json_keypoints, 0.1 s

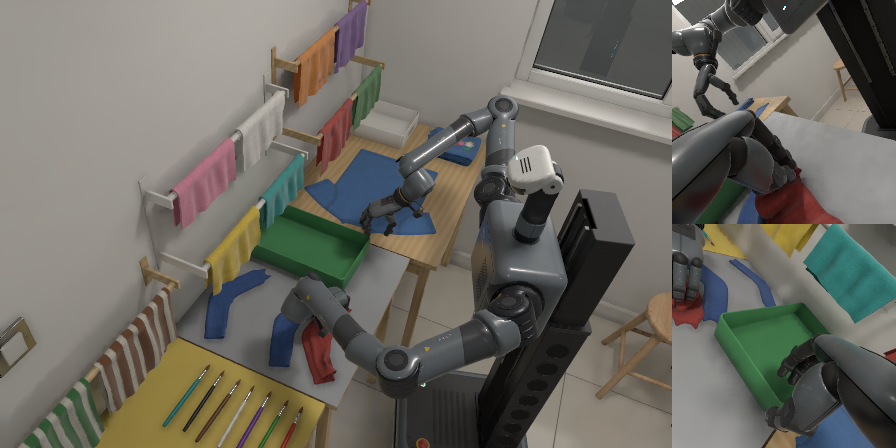R 401 -241 132, 0 0 -100, 100 5 0, 40, tips 17 19 123, 26 75 124, 6 75 124, -15 75 121. L 481 29 38, -19 -24 -95, 61 73 -31, 0, tips 16 -39 124, 24 -49 125, 6 -51 126, -13 -48 121. Base. Camera 465 1039 1346, 4 -73 -68, -99 -12 7
{"right": {"points": [401.3, -240.9, 252.0, 371.3, -242.7, 132.1, 431.0, -239.5, 132.0], "thumb": [17.2, 18.9, 123.4], "index": [26.1, 75.0, 124.4], "middle": [5.6, 75.2, 124.2], "ring": [-15.1, 74.9, 120.8]}, "left": {"points": [504.0, 57.5, 152.1, 487.2, 36.2, 34.7, 475.0, 21.6, 40.8], "thumb": [15.7, -38.7, 123.9], "index": [23.7, -49.4, 124.6], "middle": [5.6, -50.9, 126.0], "ring": [-12.6, -47.8, 121.2]}, "base": [0.0, 0.0, 0.000]}

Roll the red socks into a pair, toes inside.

{"right": {"points": [401.2, -240.8, 252.1, 371.0, -242.5, 132.1, 430.9, -239.3, 132.0], "thumb": [17.2, 18.7, 123.4], "index": [26.0, 75.1, 124.4], "middle": [5.6, 74.4, 124.2], "ring": [-15.0, 75.0, 120.8]}, "left": {"points": [511.9, 48.5, 151.8, 493.2, 28.8, 34.5, 479.7, 15.4, 40.6], "thumb": [21.8, -73.9, 106.0], "index": [21.8, -28.1, 114.1], "middle": [5.6, -37.4, 118.3], "ring": [-13.1, -48.4, 121.2]}}
